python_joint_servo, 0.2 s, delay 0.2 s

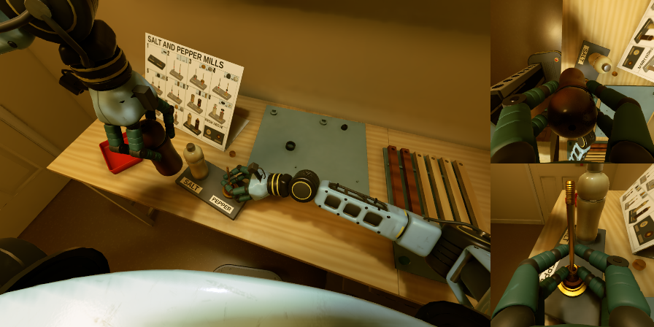R joints 36 37 -75 108 80 -24 50, 376 92 82, 12 90 -41, 99 -13 0, 3, tips 19 -9 130, 19 10 130, -19 14 130, -19 -12 131. L joints 127 67 -100 132 -63 97 59, 327 209 321, 0 -3 -100, 99 -13 1, 35, tips 19 26 131, 19 -25 131, -19 -26 131, -19 27 131. Torso joints 782. Base. Camera 122 10 608, 53 7 -84, 13 -99 0
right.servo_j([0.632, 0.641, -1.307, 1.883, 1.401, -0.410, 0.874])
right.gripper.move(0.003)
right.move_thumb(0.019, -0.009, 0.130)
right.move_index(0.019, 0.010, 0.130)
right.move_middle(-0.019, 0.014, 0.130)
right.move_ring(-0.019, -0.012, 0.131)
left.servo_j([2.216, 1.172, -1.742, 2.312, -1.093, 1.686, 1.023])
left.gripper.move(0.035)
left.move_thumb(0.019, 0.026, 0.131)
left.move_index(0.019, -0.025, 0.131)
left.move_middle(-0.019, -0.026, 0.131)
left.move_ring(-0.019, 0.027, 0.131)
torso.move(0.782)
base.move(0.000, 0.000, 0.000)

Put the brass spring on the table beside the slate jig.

right.servo_j([0.635, 0.644, -1.304, 1.898, 1.382, -0.416, 0.901])
right.gripper.move(0.007)
right.move_thumb(0.019, -0.012, 0.131)
right.move_index(0.019, 0.011, 0.131)
right.move_middle(-0.019, 0.009, 0.131)
right.move_ring(-0.019, -0.011, 0.131)
left.gripper.move(0.020)
left.move_thumb(0.018, 0.017, 0.129)
left.move_index(0.020, -0.009, 0.126)
left.move_middle(-0.018, -0.007, 0.125)
left.move_ring(-0.018, 0.007, 0.125)
